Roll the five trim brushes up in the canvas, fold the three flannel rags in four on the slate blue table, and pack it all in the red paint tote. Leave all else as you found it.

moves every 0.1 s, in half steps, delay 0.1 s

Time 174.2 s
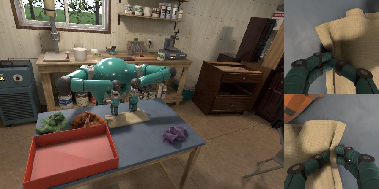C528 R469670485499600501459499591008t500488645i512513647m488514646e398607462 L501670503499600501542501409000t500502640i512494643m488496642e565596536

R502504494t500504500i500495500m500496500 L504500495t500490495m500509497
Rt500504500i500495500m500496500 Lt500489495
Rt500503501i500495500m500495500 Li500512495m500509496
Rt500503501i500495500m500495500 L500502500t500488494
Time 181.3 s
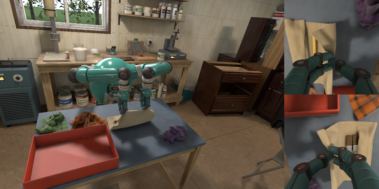C528 R486637446503600492458509590000t500495645i512503647m488505647e413594465 L521635462503600492541491409000t500501641i512494644m488497643e555586530

hold
hold
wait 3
R499500502
R495498506 L498498506
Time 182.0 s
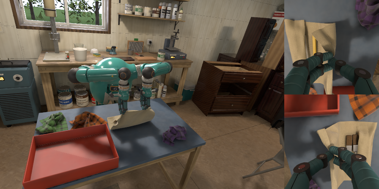C528 R486637446504600492458509590000t500495645i512503647m488505647e413594465 L521634462503600492541491409000t500501641i512494644m488497643e555586530

R493496512498500499500 L494494513498500499500
R491492521 L490490523
R489490527498500499500 L487490526498500499500
R486488530498500499500 L488490528497498498500
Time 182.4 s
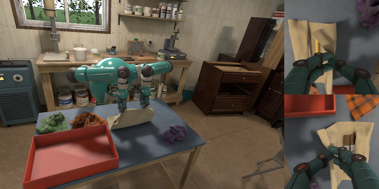C528 R485635450504599491458510590000t500495645i512503647m488505647e411593465 L519633466504600491541490409000t500501641i512494644m488497643e556585532

R486488530496500499500 L486490530
R486488530 L486488530497500500500
R488490528498500499500 L488488528497500500500
R487490526498500499500 L488490528497500498500
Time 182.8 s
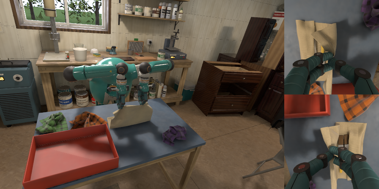C528 R482633457505599488459513590000t500495645i512503647m488505647e406591466 L516631473505599488542487410000t500501641i512494644m488497643e559582536

R489490524497500498500 L487490526
R489490520 L490490523498500499500i500513494
R492490517e491486505 L492490519
R493492515499500502500 L493492515e501488511
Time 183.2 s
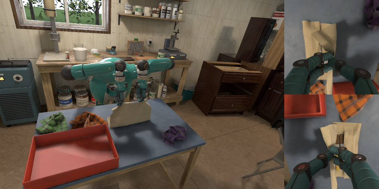C528 R479631461507599487459515590000t500495645i512503647m488505647e404590466 L513629477506599487542485410000t500501641i512495645m488497643e560580538

R494492513 L494492513498500499500
R494492511498500499500 L493492512
R495492509 L494494511
R495492509 L494494511
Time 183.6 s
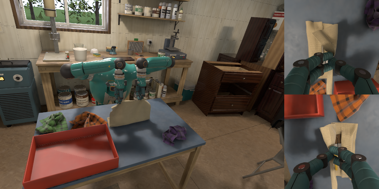C528 R478629464507599485459516590000t500495645i512503647m488505647e402588467 L512627480507599486542484410000t500502641i512495645m488497643e560578540

R494492511 L496494512497502500500
R494492511498500499500 L496494512
R496492512 L496494512
R497494508 L497494508
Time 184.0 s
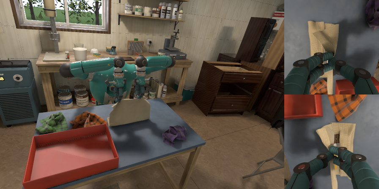C528 R477627466507599485459517590000t500495645i512503647m488505647e401587467 L511626483507599485541483410000t500502641i512495645m488497643e561577542

R498496506 L498496506
hold
L499498502498500499500
hold
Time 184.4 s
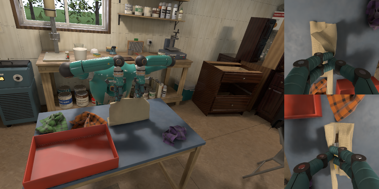C528 R477627467507599485459517590000t500495645i512503647m488505647e401587467 L510625484507599485541483410000t500502641i512495645m488497643e561577542

hold
hold
hold
hold
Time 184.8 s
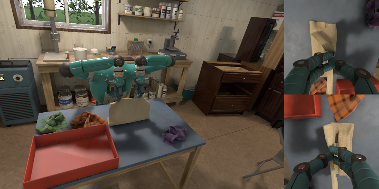C528 R477627467507599485459517590000t500495645i512503647m488505647e401587467 L510625484507598484541482410000t500502641i512495645m488497643e561577542

hold
R499498502 L500498500
R498494503497500500500 L499496502
R498490503 L499494504
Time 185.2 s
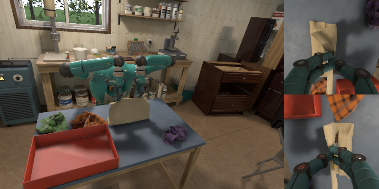C528 R477626467507599485459517590000t500495645i512503647m488505647e401587467 L510625484507598484541482410000t500502641i512495645m488497643e561577542

R498490506500500500500 L498492506
R498488506 L498492506
R496488505 L498492506
R498488503 L499492504
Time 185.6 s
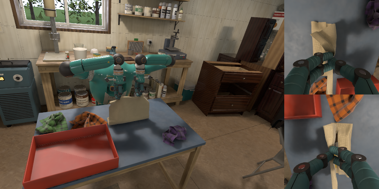C528 R476624468507598484459518589000t500495645i512503647m488505647e401586468 L510623485507598484541482410000t500502641i512495645m488497643e560576542

R498488506 L499492504
R499490504 L499492504
R498494503 L498494503
hold
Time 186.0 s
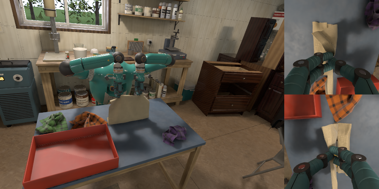C528 R476622469507598484459518589000t500495645i512503647m488505647e401585468 L510622486507598484541482410000t500502641i512495645m488497643e560575543

hold
R500500500
hold
hold
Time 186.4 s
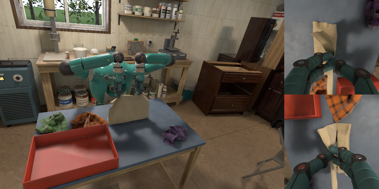C528 R476622469507598484459518589000t500495645i512503647m488505647e401585468 L509622486507598484541482410000t500502641i512495645m488497643e560575543

hold
hold
hold
hold
R497502508 L497502508
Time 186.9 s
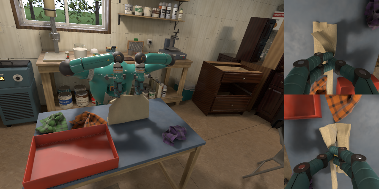C528 R476622469507598484459518589000t500495645i512503647m488505647e401585468 L509622486507598484541482410000t500502641i512495645m488497643e560575543

R492504517 L495504516
R487506526502500501500 L490506525502500501500
R485508532 L487508533
R484510536502500501500 L486510534503500500500
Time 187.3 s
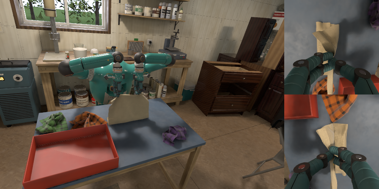C528 R474623474507599485459517590000t500495645i512503647m488505647e400585468 L508623490507599485541483410000t500502641i512495645m488497643e561575544

R484512536503500500500e486492504 L486510534504500501500
R486514534503500500500e486492504 L486514534
R486516534503500502500e492498501 L485516532
R484518533503500502500e494506498 L486518530502500501500
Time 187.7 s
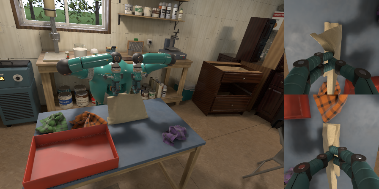C528 R470626481507599486459516590000t500495645i512503647m488505647e397584469 L504626497506599486541485410000t500502641i512495645m488497643e562574545

R485520532e494506498 L486520530503500502500
R486522530503500500500 L486522530
R486524530 L488524528
R488526528503500502500 L488526528502500501500
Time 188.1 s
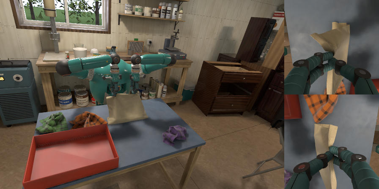C528 R467630488506599488459514590000t500495645i512503647m488505647e396585468 L501630504506599488541487410000t500502641i512495645m488497643e563575546

R489526527 L489526527504500501500
R489528527503500502500 L489528524
R489530524 L490530523503500502500e500502500
R490532523503500500500 L490530523
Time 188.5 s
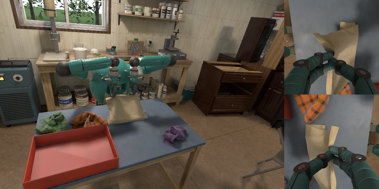C528 R464636494504599489458511590000t500495645i512503647m488505647e395586468 L499636509505599490541489410000t500502641i512495645m488497643e563576545

R491534521503500500500 L491530521502500501500
R491536518 L491534518504500501500
R492536517503500502500e502508497 L492536517
R493536515 L493536515502500501500
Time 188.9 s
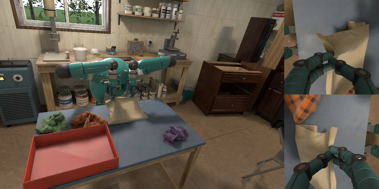C528 R462645499504600491458510590000t500495645i512503647m488505647e396590467 L496644514504600492542491410000t500502641i512495645m488497643e563578544

R495538516503500500500 L494536513502500501500
R494538513503500500500 L494536513
R494538511503500502500 L494538511502500501500
R495540509 L497538508503500502500
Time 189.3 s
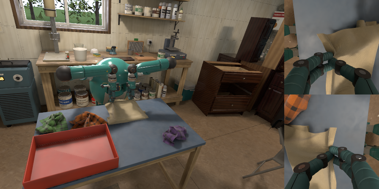C528 R461653502503600493458507591000t500495645i512503647m488505647e397593465 L495652517503600493542492409000t500502641i512495645m488497643e563581541

R498542506502500501500 L498538506
R498542503503500500500 L498540503502500501500
R499540502504500501500 L499540502503500502500e494516488
R501540496506500502500 L500540497506500502500e501518488
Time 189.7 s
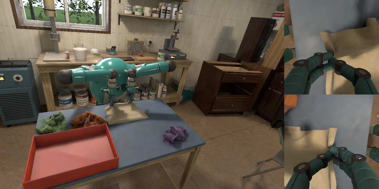C528 R460661503502600495458506591000t500495645i512503647m488505647e398598464 L495660518502600495542494409000t500502641i512495645m488497643e563585539

R503538492506500502500 L503536492506500502500
R502532491506500502500 L503530492506500502500
R501522493 L502522494
R501512496502500501500 L502512497502500501500
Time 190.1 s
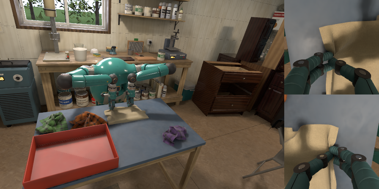C528 R461668502500600499458501591000t500495645i512503647m488505647e398603463 L495667517501600499542499409000t500502641i512495645m488497643e563589537

hold
hold
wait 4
R500498500
hold
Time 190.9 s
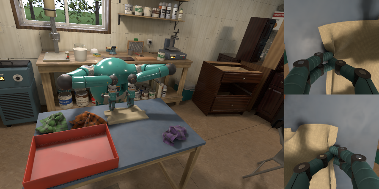C528 R461669502500600500458500591000t500495645i512503647m488505647e398604463 L495668516500600500542500409000t500502641i512495645m488497643e564590536

hold
hold
Rt500521488i500483491m500484492 L499500502t500489494i500512494m500509496
R499500502t500512494i500491495m500491495 Lt500498499i500504498m500501500
R499502504t500497499i500505499m500503499 L498500503t500508503i500496501m500493502
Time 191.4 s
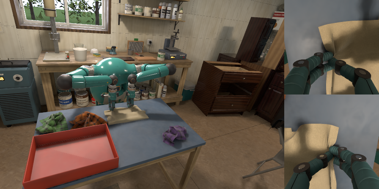C528 R461669502500600500458500591000t500495645i512503647m488505647e398604463 L495668517500600500542500409000t500502641i512495645m488497644e564590536

R499502504t500496500m500503500 L498502503t500513504i500492502m500490503
R498502506t500488500i500513500m500510500 L496502505t500516504i500489502m500489502
R498502506t500493501i500507501m500505501 L498502506t500509502i500493501m500493501
R498500506t500491500i500510500m500509500 L498500506t500507501i500493501m500493501
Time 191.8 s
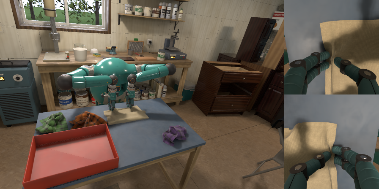C528 R460669503500600500458500591007t500487645i512511646m488511647e398604463 L495668517500600500542500409011t500515645i512487646m488487646e563590536

R498498503t500496500i500504500m500504500 L499498504i500495500
R499492502t500493500i500507500m500508500e496486502 L499492502t500505500i500495500m500494500
R500484500t500497500i500504500m500504500 L500484500m500496500
R500476500t500494500i500506500m500507500 L500476500t500505500i500495500m500495500
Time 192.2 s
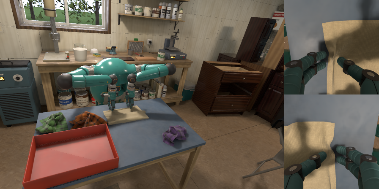C528 R460668503500600500458500591022t500479645i512519647m488519647e398602463 L494667518500600500542500409024t500521645i512480647m488480647e564590536

R501472498t500496500i500504500m500504500 L501472498m500496500
R501470498t500494500i500506500m500507500 L501470498t500505500i500494500m500494500
R501468498i500504500m500504500 L501470498i500496500m500496500e500478510
R500468497t500494500i500506500m500506500 L504468495t500506500i500494500m500494500
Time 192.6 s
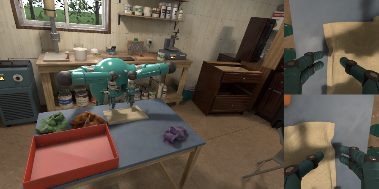C528 R460662503500600500458500591033t500474645i512524647m488525647e397600464 L495661518500600499542500409034t500526645i512475647m488475647e564588538

R501470493t500496500i500504500m500503500 L505470494t500504500i500496500m500496500
R501478488t500494500i500506500m500506500 L509478492t500506500i500494500m500494500
R502486484t500497500i500504500m500504500 L513486490t500503500i500496500m500496500
R502494481t500494500i500506500m500506500 L517494488t500506500i500494500m500494500
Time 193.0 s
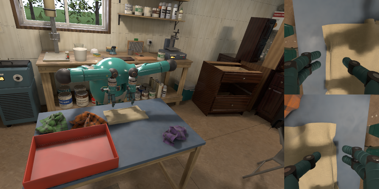C528 R460656501500600500458500591045t500468645i512530647m488530647e396596464 L496655516500600499542500409046t500532646i512469647m488469647e565584540

R502498478t500497500i500504500m500504500 L518498486t500504500i500496500m500496500
R503498477t500494500i500506500m500506500 L520498485t500506500i500494500m500494500
R503496474t500496500i500504500m500504500 L521496483i500496500m500496500
R503496474t500493500i500506500m500506500 L522496482t500506500i500494500m500494500
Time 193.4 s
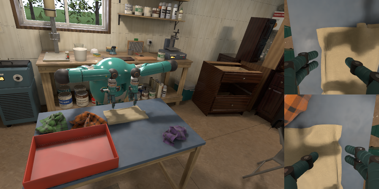C528 R461655496500600500458500591057t500462645i512537647m488536647e393597465 L501654513500600500542500409058t500538645i512463647m488463647e567585543

R503496474t500496500i500504500m500504500 L522498482t500504500i500496500m500496500
R503498474t500494500i500506500m500507500 L521498483t500506500i500494500m500494500
R503498474t500497500i500504500m500504500 L522496485t500503500i500496500m500496500
R503496474t500494500i500506500m500506500 L522496485t500506500i500494500m500494500
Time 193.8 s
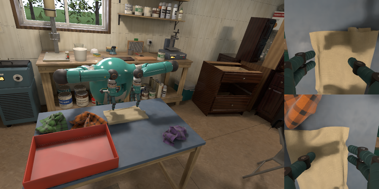C528 R462655491500600500458500591067t500457646i512542647m488542647e392598465 L505654510500600500542500409068t500543646i512458647m488458647e569586545

R503496474t500496500i500504500 L521498483t500504500i500496500m500496500
R503498474t500494500i500507500m500506500 L522498482t500506500i500494500m500494500
R503498474i500504500m500504500 L522496482i500496500m500496500
R503496474t500494500i500506500m500506500 L521496483t500506500i500494500m500494500
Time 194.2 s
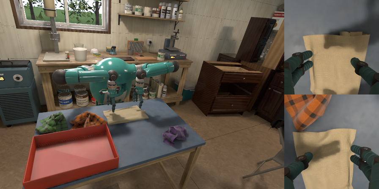C528 R462654485500600500458500591079t500451646i512548647m488548647e391598465 L510653506500600500542500409080t500549646i512452647m488452647e571587546

R503496474500500500500t500496500i500503500m500504500 L521498483501500498500t500503500i500496500m500497500
R504496475t500494500i500506500m500506500 L521498483t500506500i500494500m500494500
R504496475t500497500i500503500m500503500 L521496483t500503500i500497500m500497500
R503496474t500494500i500507500m500506500e499494502 L522496485t500506500i500494500m500493500e504498508
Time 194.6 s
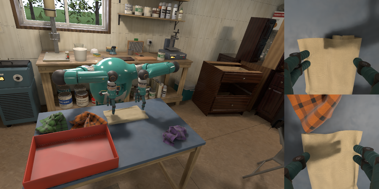C528 R463653479500600500458500591091t500445646i512553647m488553647e390599464 L514652502500600500542500409091t500555646i512447647m488447647e572588547

R503498474t500498500i500503500m500503500 L522496485t500503500i500497500m500497500e504496508
R501496476t500494500i500507500m500507500 L521496483t500506500i500493500m500493500
R503496477t500497500i500503500m500503500 L521498483t500503500i500497500m500497500
R503498480t500494500i500505500m500505500 L517498485t500505500i500495500m500495500
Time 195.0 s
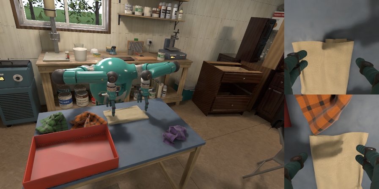C528 R464653473500600500458500591103t500440646i512560647m488560647e390598465 L519651499500600500542500409103t500561646i512440647m488440647e573588549

R502498484500500500500 L513498490
hold
hold
hold
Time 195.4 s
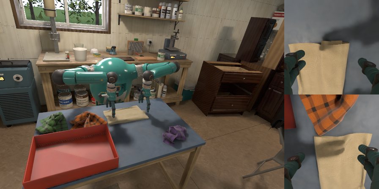C528 R464652471500600500458500591109t500436646i512562647m488562647e390599465 L521651497500600500542500409109t500564646i512438647m488438647e573589549

hold
R502516497t500502500i500501500m500502500 L500514497t500499500i500498500m500499500
R502532494t500506501i500498500m500498500 L501532496t500496500i500502500m500503500
R503552490502500501500t500504500m500498500 L502552491502500501500t500495500i500502500m500501500
R504562488i500497499m500497499 L503562490t500489501i500507501m500507501
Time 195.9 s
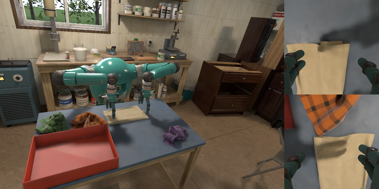C528 R464656471500600500458500591108t500438646i512562647m488563647e390600464 L521654497500600500542500409108t500563646i512437647m488438647e573590548

R505552491502500501500i500499500m500500499 L503552492t500501500i500499500m500499500
R502534497t500508501i500494501m500495501 L500534497t500494501i500505501m500506501
R500522500t500500499i500499500m500499500 L500522500t500504499i500500499m500500499
R500516500t500504501i500495501m500494501 L500518500t500495500i500504500m500504500
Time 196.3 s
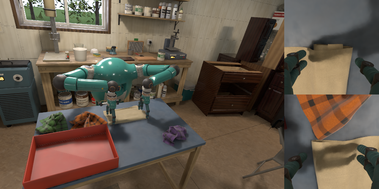C528 R465667469499600501458499591097t500443646i512558647m488559647e391606463 L522666495500600501542501409097t500556646i512441648m488442648e574596546

R500512500t500496499i500502499m500501499 L500514500t500504499i500499499m500498499
R500508500 L500508500
R500504500
L500500500
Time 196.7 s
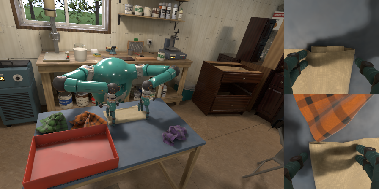C528 R465669469499600501458499591100t500441646i512558647m488558647e391607463 L522668495500600501542501409100t500559646i512442647m488442647e574597545

hold
hold
R500504500 L500504500
R500508500 L500508500
hold
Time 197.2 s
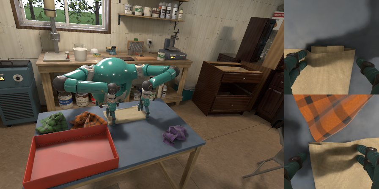C528 R465670469499600501458499591102t500440645i512559646m488559646e391608463 L522669495500600501542501409102t500560645i512441647m488441647e574597545

Le499492502
Re497490500
hold
hold
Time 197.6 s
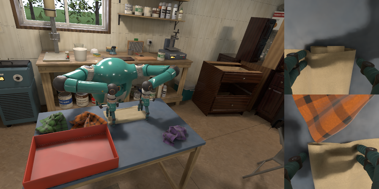C528 R465670469499600501458499591102t500440645i512559646m488559646e391607463 L522669495500600500542501409102t500560645i512441647m488441647e574596545

hold
R500502500 L500502500
hold
R500502500 L500502500
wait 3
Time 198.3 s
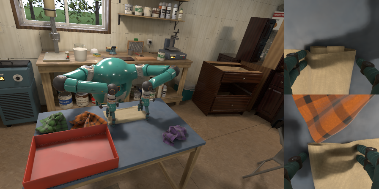C528 R465671469499600501458499591102t500440645i512559646m488559646e391607463 L522669495500600501542501409102t500560645i512441647m488441647e574596545

R500502500 L500502500
L500504500
R500502500
hold
L500502500500500500500
hold
R500502500
hold
R500504500
Rm500499501
Rt500500501
hold
Lt500501500
Rt500503500i500497500m500497500 Lt500498500i500503500m500503500
R500504500t500507501i500494501m500496501 Lt500493501
R500502500t500514501i500489501m500490501 Lt500487501i500508501m500508501
